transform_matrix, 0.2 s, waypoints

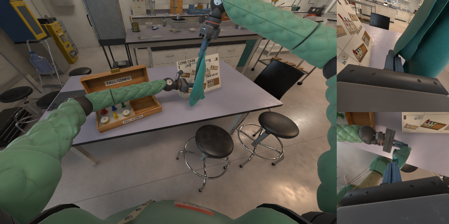R 801 -185 401, -5 20 -98, 64 -74 -19, 2. L 832 -199 177, 21 -96 -17, -98 -22 0, 2. Base. Head 0 46. Camera 146 -2 623, 69 0 -72, 0 -100 0
right matrix: 0.763 0.644 -0.053 0.801 0.640 -0.742 0.200 -0.185 0.089 -0.187 -0.978 0.401; gripper: 0.002
left matrix: 0.036 -0.976 0.215 0.832 -0.168 -0.218 -0.961 -0.199 0.985 -0.001 -0.172 0.177; gripper: 0.002
base: 0.000 0.000 0.000
head: -0.001 0.798

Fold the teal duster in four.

right matrix: 0.762 0.645 -0.053 0.801 0.641 -0.741 0.199 -0.185 0.089 -0.186 -0.979 0.402; gripper: 0.000
left matrix: 0.035 -0.976 0.215 0.832 -0.169 -0.218 -0.961 -0.199 0.985 -0.002 -0.172 0.177; gripper: 0.000
